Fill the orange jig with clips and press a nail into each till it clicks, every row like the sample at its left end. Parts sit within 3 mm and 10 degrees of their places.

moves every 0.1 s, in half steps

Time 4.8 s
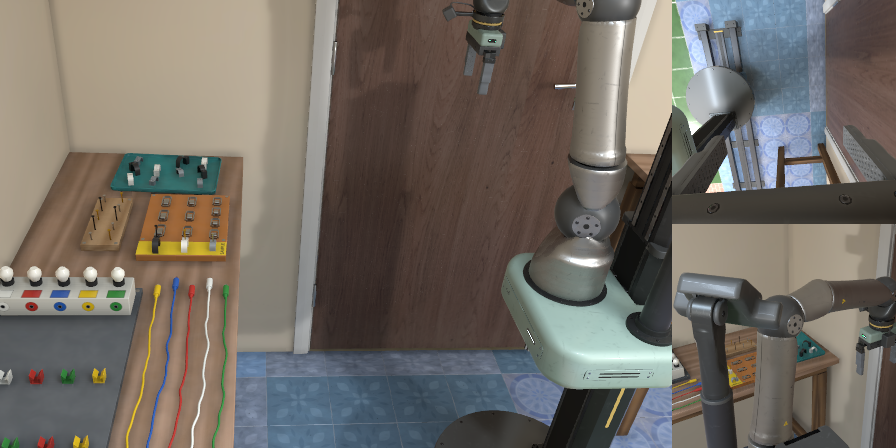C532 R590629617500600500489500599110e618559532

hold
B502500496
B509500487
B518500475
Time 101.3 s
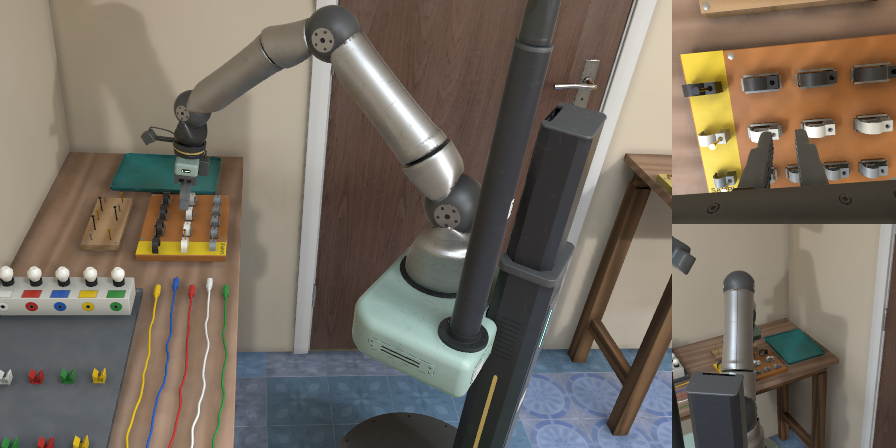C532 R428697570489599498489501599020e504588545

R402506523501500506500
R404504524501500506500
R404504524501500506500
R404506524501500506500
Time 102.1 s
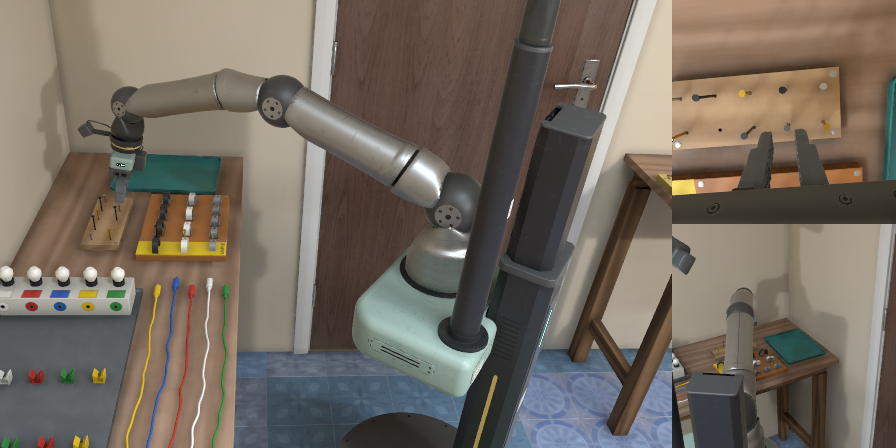C532 R391701579484599498489500599020e484624551

hold
hold
hold
R499510502
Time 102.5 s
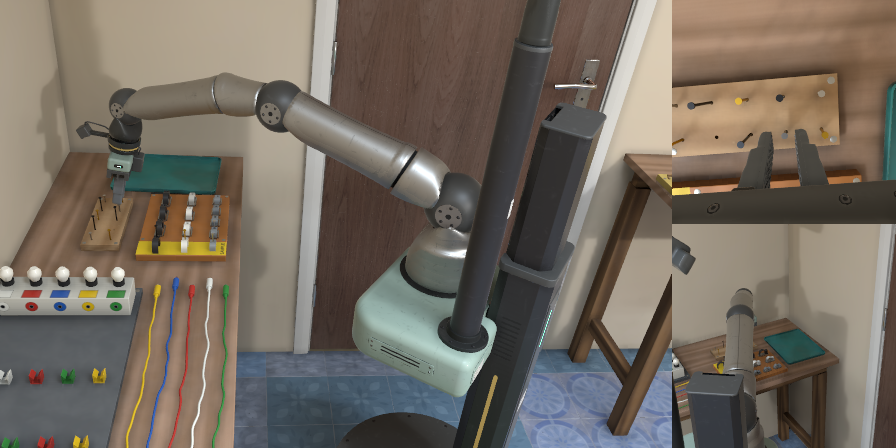C532 R390702580483598498489500599020e483625551

R497520501
R497524501
R500518500
R500512500
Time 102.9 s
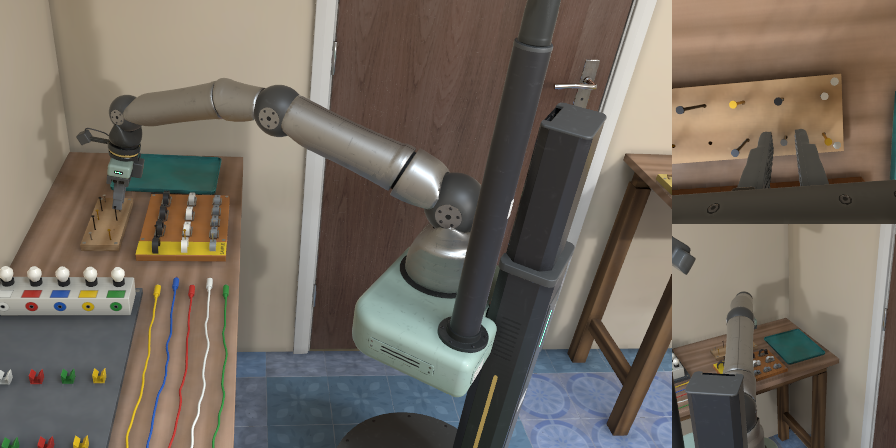C532 R390706580483598498489500599020e483627551

hold
R500500500
R500498500500500500480
hold
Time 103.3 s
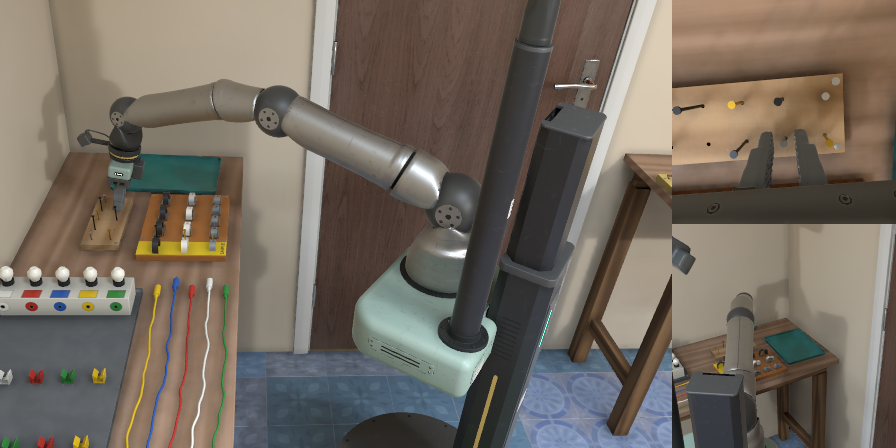C532 R390707580483598498489500599006e483627551

hold
hold
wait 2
R501478498
R508456498
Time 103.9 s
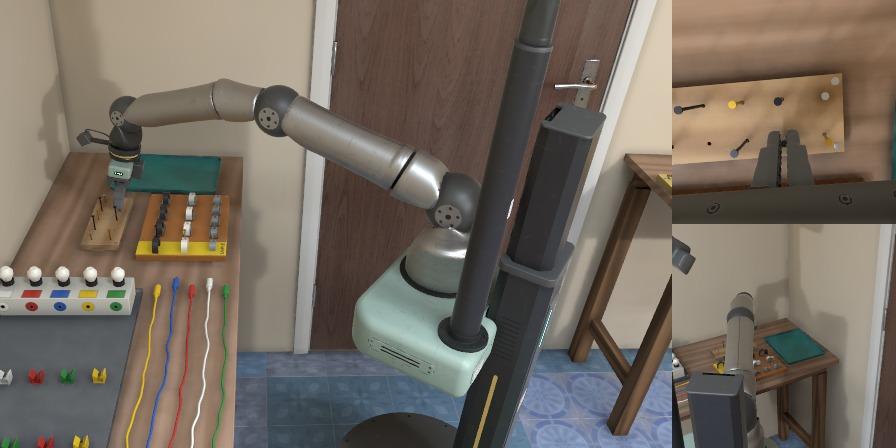C532 R390705580483598498489500599005e483626551

R538454497
R573470496497500501500
R593480495
R595490495
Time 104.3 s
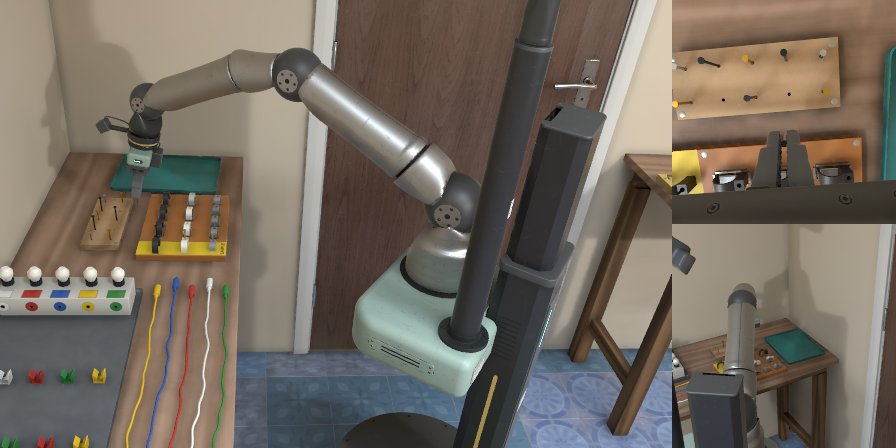C532 R403698579482598497489501599005e492605551

R595494495498500499500
R597494496497500498500e554430495
R597494496497500498500
R597494496
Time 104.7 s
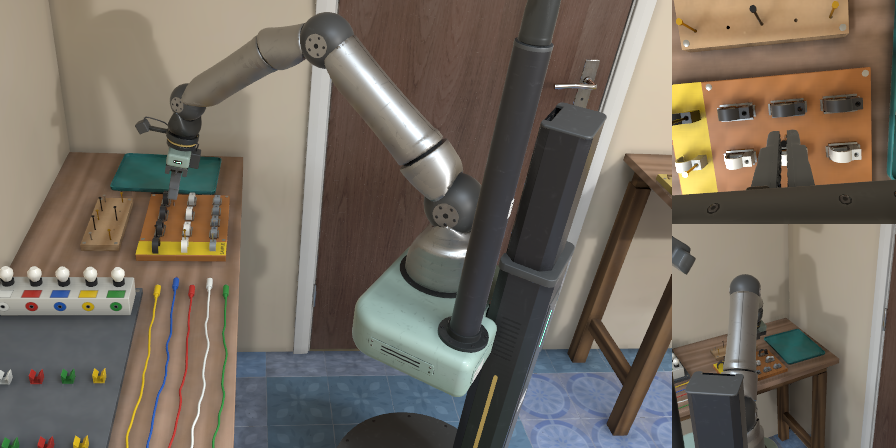C532 R425696578482598496489502599005e505589550

R597494496498500499500
R590498496497500501500
R568510496
R543518498498500499500
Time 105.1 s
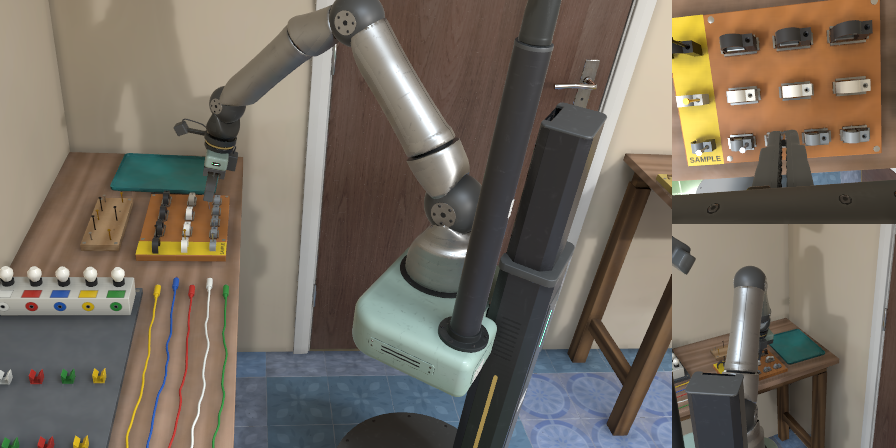C532 R444696577481598495489503599005e516579551

R518514498
R504504501
hold
hold
R500502500503500499500
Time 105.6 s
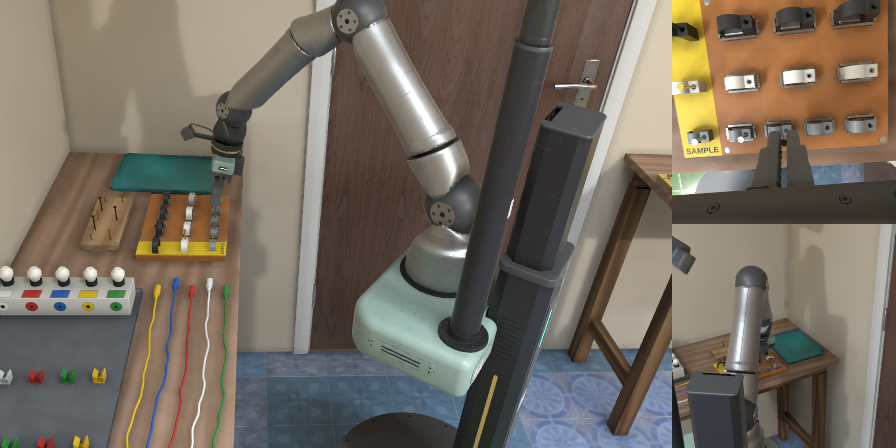C532 R446698577482598495489503599005e517579551

R499504502504500501500
R499506502506500502500
R499506502507500500500
R498508499507500500500
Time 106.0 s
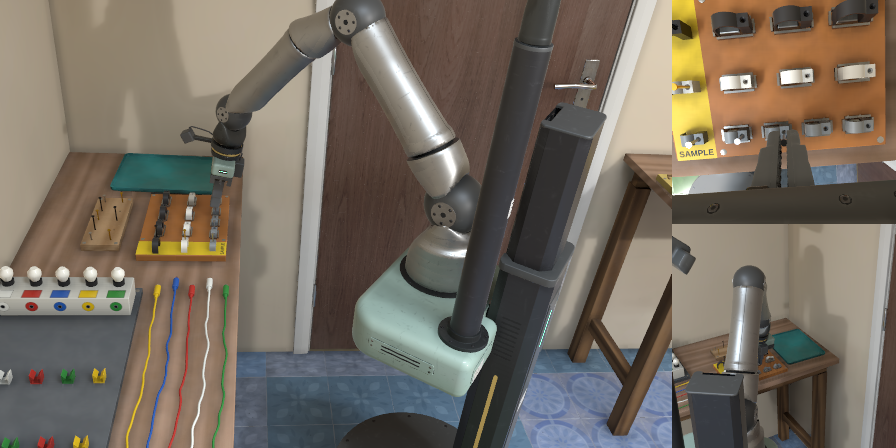C532 R446699577482598499489499599005e516579549

R500510500506500502500
R500514500
R500520500
R502524501
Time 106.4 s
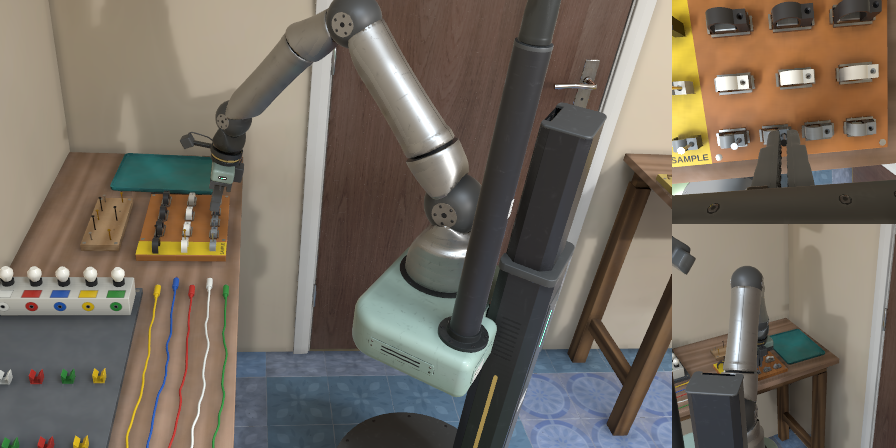C532 R446702577481598501489496599005e514580549

R503522499
R503516499
hold
R501514498499500497500
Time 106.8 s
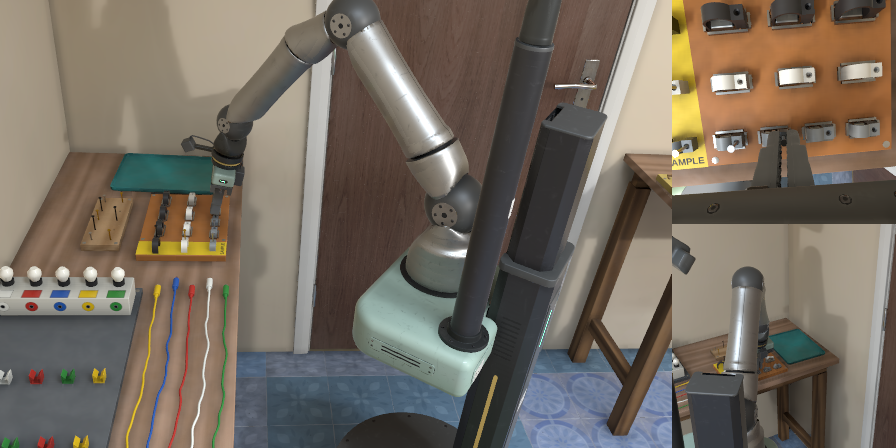C532 R446704577480598502489496599005e514581550

hold
R501514498499500497510
R503508499498500499506
R501502503498500499505
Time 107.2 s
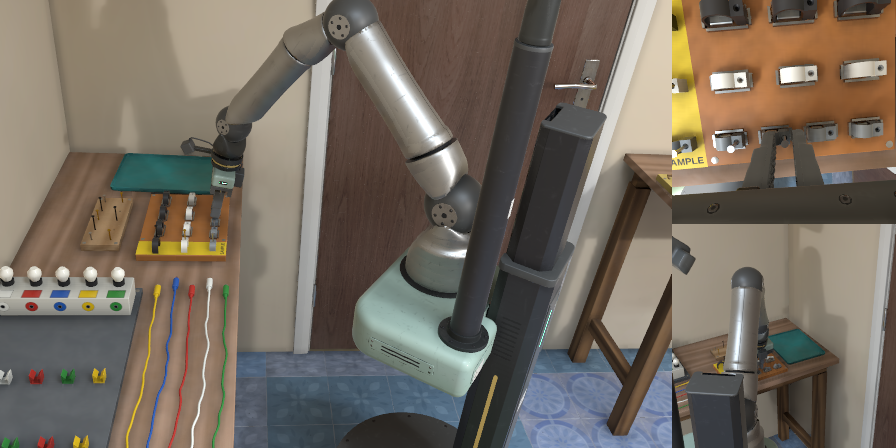C532 R446705577481598501489496599011e513581550

R501490503
R497492501500500500505
R494478501
R483462503501502503500
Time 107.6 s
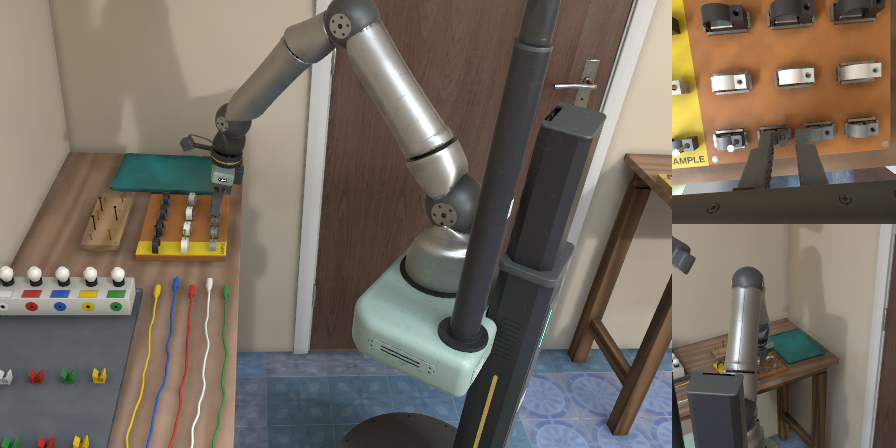C532 R446702578481598501489497599020e514580549

R451470508501506506500
R421488514500510507500
R408500515499510509500
R408500515499510512500
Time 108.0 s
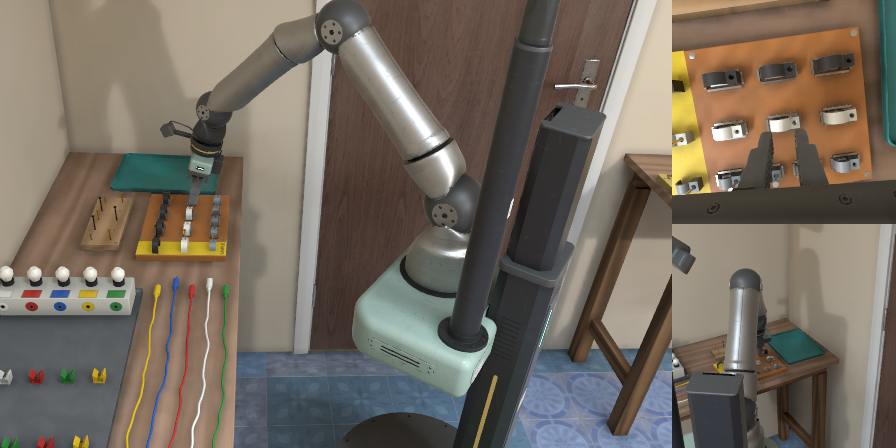C532 R431698580476597502495496600020e509585549

R407502517499510512500
R405502515500510510500
R405502515500510510500
R405500515499510512500
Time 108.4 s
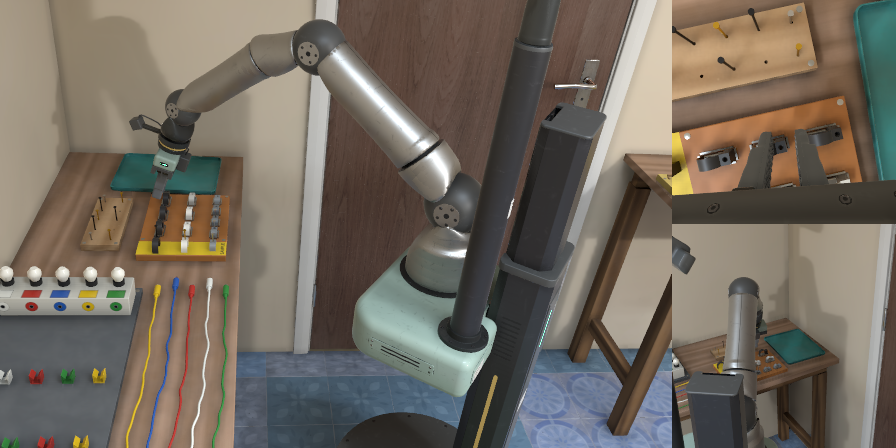C532 R410698584469595504503496600020e499596550

R407500517498510511500
R407502517498510511500
R408504515499510512500
R413506514499510512500
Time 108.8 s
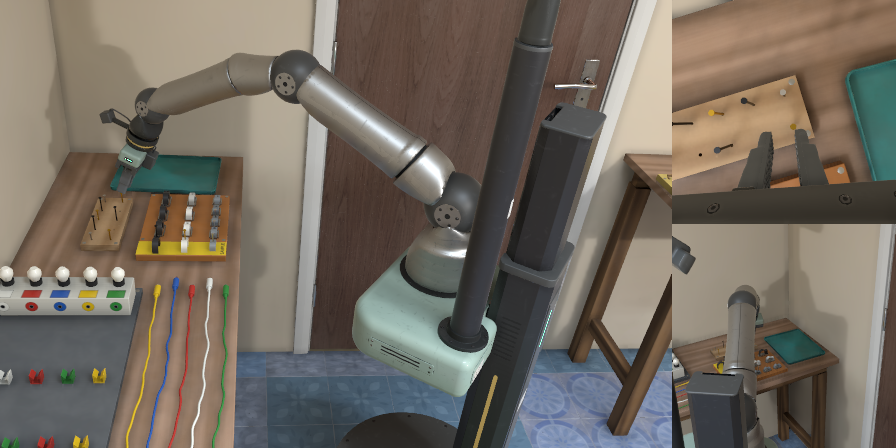C532 R389699587462593505511499599020e489612551

R434514511499508509500
R458522508498504506500
R481516504
R494506501
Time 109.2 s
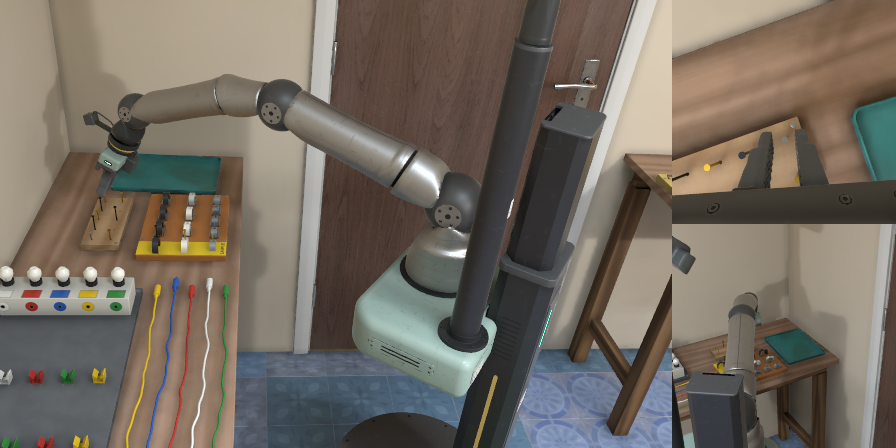C532 R379702589459591506515500599020e484625552

hold
hold
R500510500
R498520499
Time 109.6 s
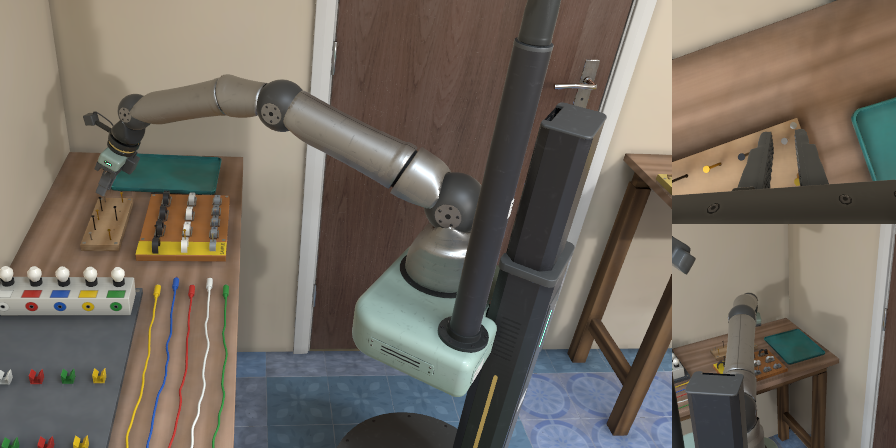C532 R379703589458591506515500599020e484625552

R497522501
R500518500502500501500
hold
R500504500
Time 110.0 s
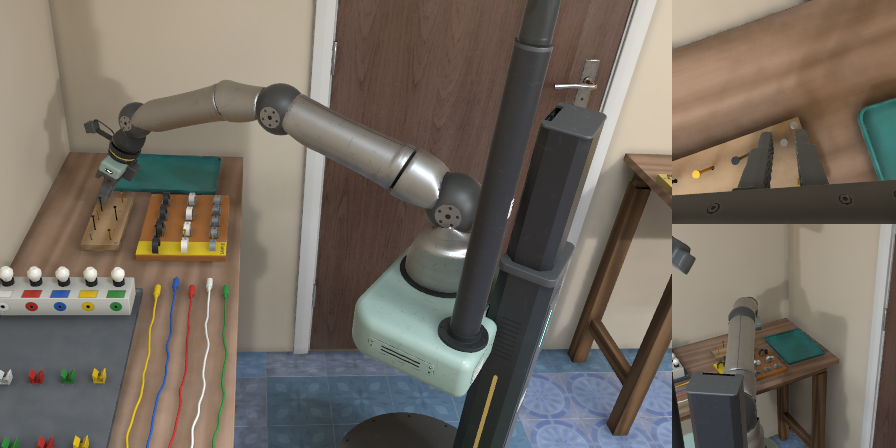C532 R379707589458591507515500599020e483627552

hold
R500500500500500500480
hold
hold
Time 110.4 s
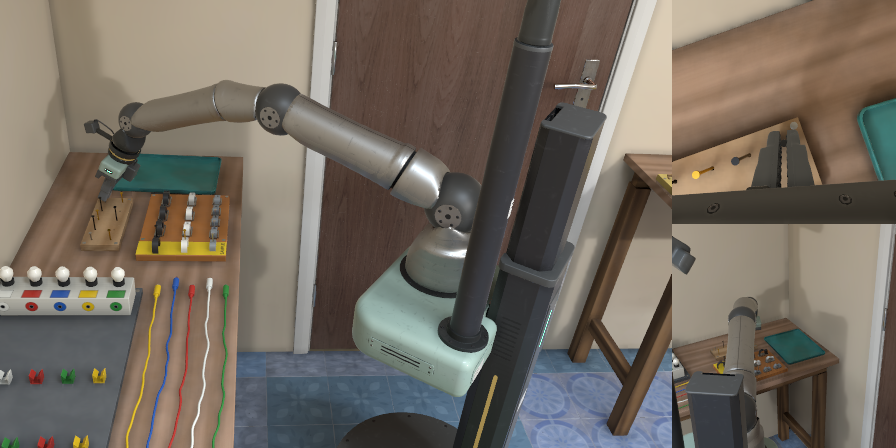C532 R379707589458591507515500599005e483627552

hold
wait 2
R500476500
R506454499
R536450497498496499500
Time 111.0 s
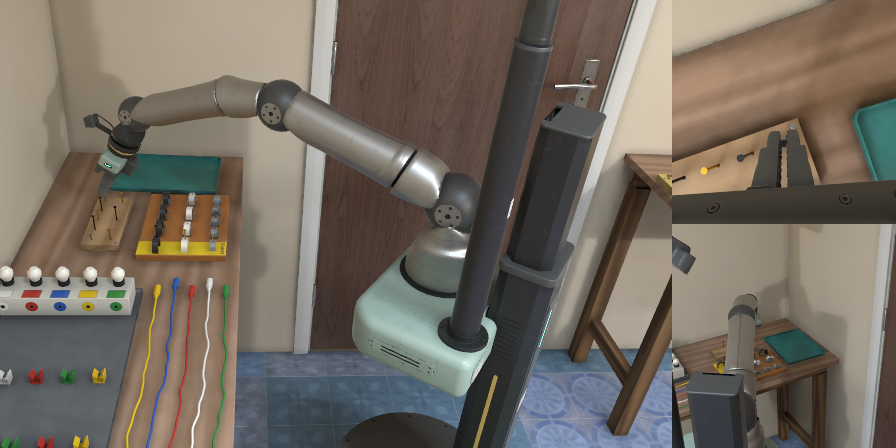C532 R379702589458590507515500599005e484623552

R566462499498492499500
R587474501497490501500
R593490498497490498500
R597498500497490498500
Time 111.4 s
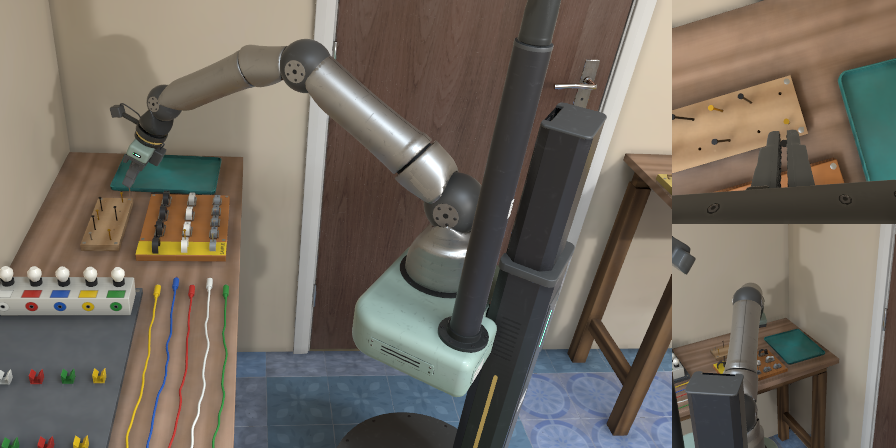C532 R396696589458591502508501600005e496603555

R597498500498488499500
R598498501498488499500
R597498500496490499500
R594496501496490499500e563456521
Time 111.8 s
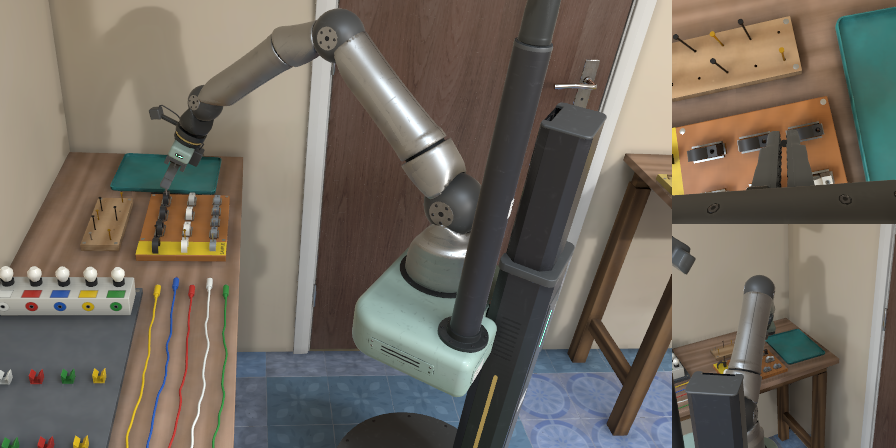C532 R418695589458591498500503600005e511590561

R595496502498488499500
R595498499498488499500
R591502501497490501500
R568514500497492501500
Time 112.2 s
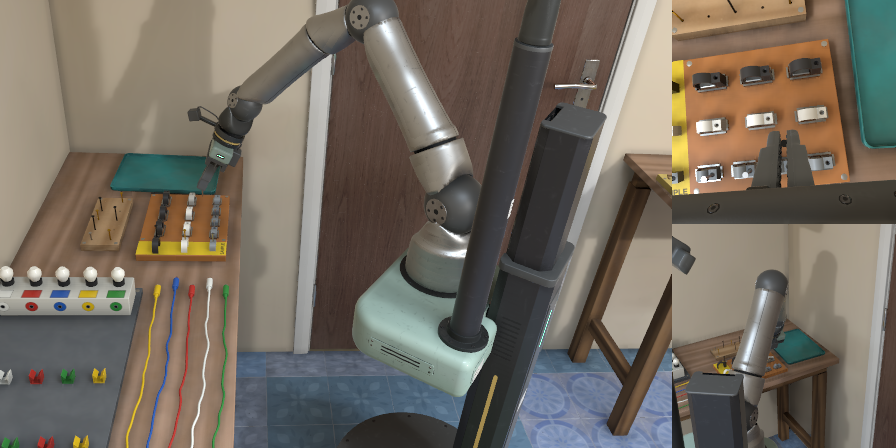C532 R439695589458590493492504600005e525582565

R540520501498494499500
R517516500
R507506500
hold
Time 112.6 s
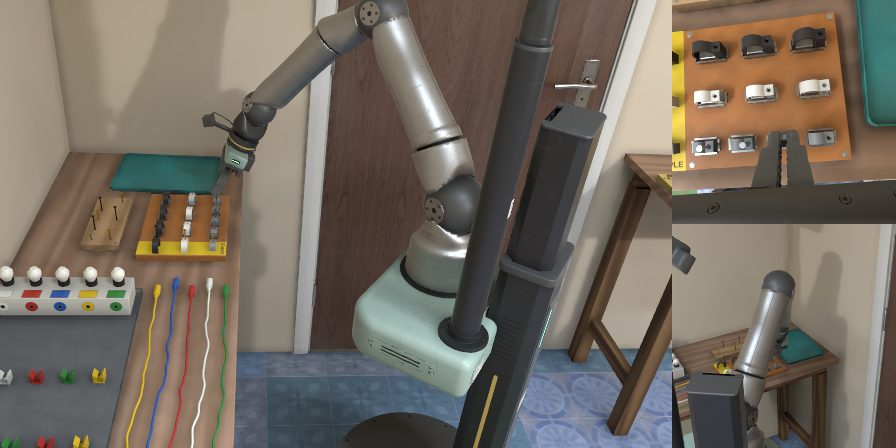C532 R444698589458591491489505599005e528582568

hold
R497504501502500501500
R497510501504500501500
R498514499
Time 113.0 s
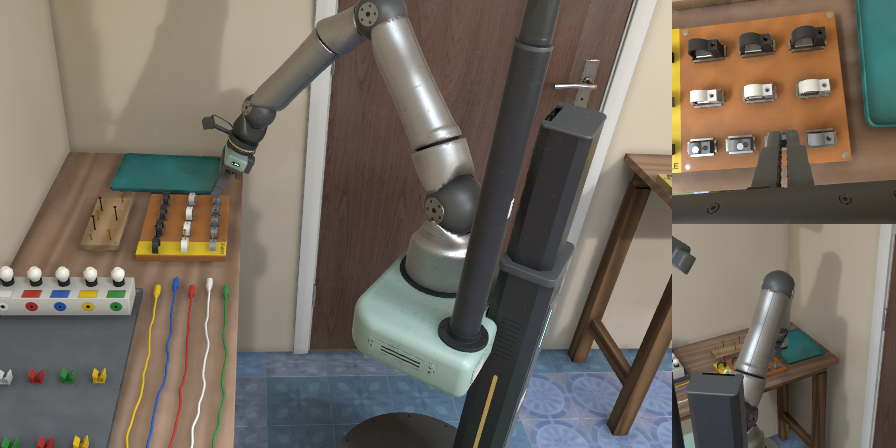C532 R444699589458591493489503599005e528582568

R500516500
R501518503
R502518501
R501518498
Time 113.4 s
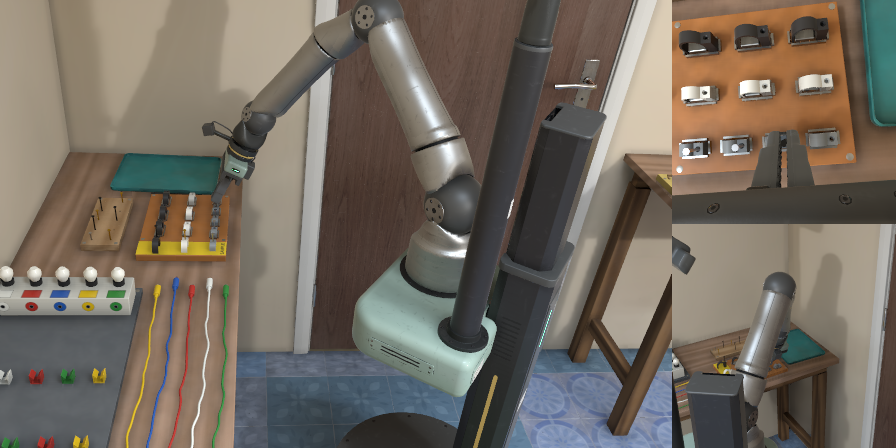C532 R444703589458591493489503599005e526584570

R501518498
R503514499
R503514499501500498500
R501512498
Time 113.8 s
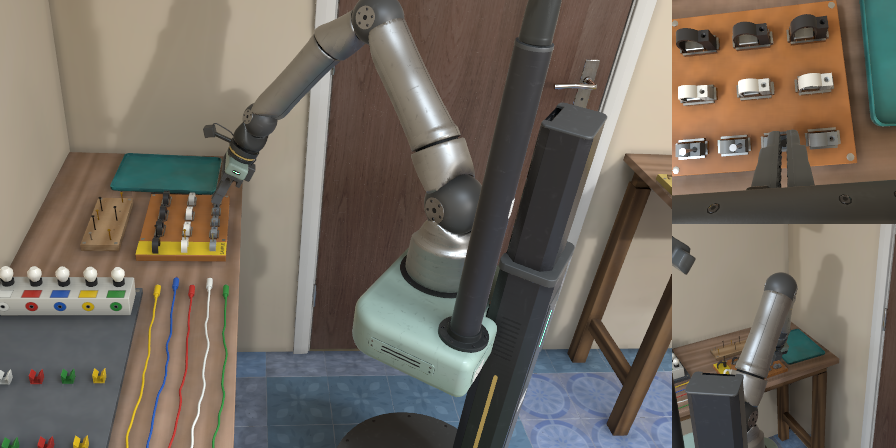C532 R444704589457590494489502599005e526584570

hold
R501512498499500497510
R500506500498500499506
R499496502
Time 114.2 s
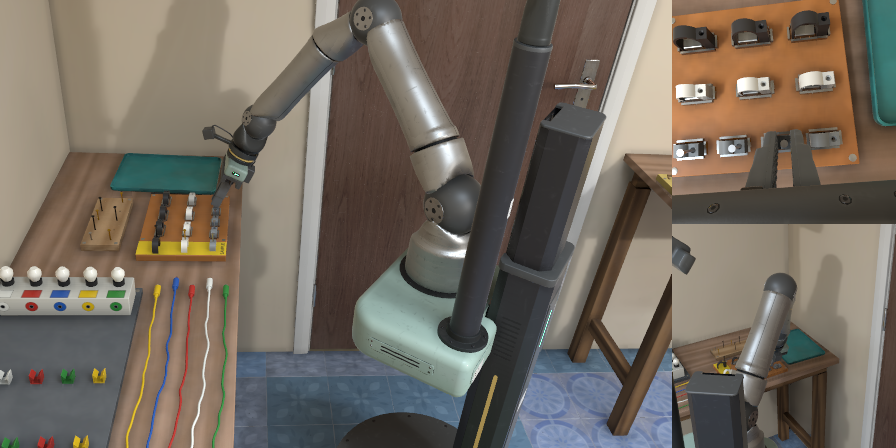C532 R444705589458590493489502599011e526585570

R501492503500500500503
R498492499
R497472498
R490452493501500498506
